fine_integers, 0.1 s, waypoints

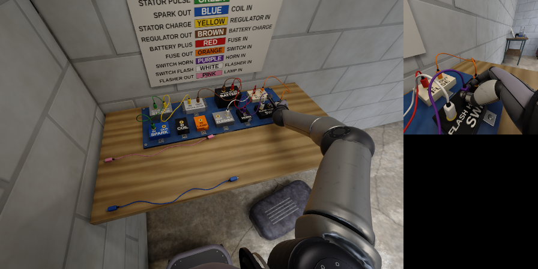R 651 -508 62, 79 10 -60, 18 -98 8, 2, tips 15 28 104, 14 48 105, 6 38 52, -8 36 47. Base. Head -14 52. Camera 122 -19 615, 60 -15 -78, -25 -97 0
65071,-50799,6180,-27881,-3116,-13963,235,1482,2838,10384,1356,4847,10492,570,3820,5223,-813,3567,4664,0,0,0,-2477,8991

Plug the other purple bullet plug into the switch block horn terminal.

65030,-50832,5908,-27327,-3798,-13453,0,1467,5327,9283,1840,2362,9231,566,3821,5214,-809,3476,4746,-4,9,1,-2475,8990
